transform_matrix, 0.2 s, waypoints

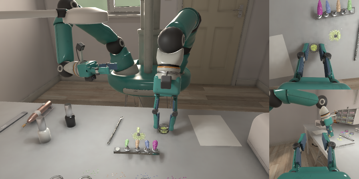R 505 -122 119, 34 93 14, 94 -34 0, 46. L 715 76 27, 35 -5 -94, -15 -99 0, 29. Camera 1162 48 331, -91 -11 -41, -11 99 -2
right matrix: -0.050 0.939 0.339 0.505 -0.134 -0.343 0.930 -0.122 0.990 0.001 0.143 0.119; gripper: 0.046
left matrix: 0.925 -0.149 0.349 0.715 -0.141 -0.989 -0.049 0.076 0.352 -0.004 -0.936 0.027; gripper: 0.029

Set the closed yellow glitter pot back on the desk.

right matrix: -0.050 0.939 0.339 0.505 -0.133 -0.343 0.930 -0.122 0.990 0.001 0.142 0.119
left matrix: 0.928 -0.149 0.341 0.714 -0.142 -0.989 -0.046 0.075 0.344 -0.006 -0.939 0.025; gripper: 0.044
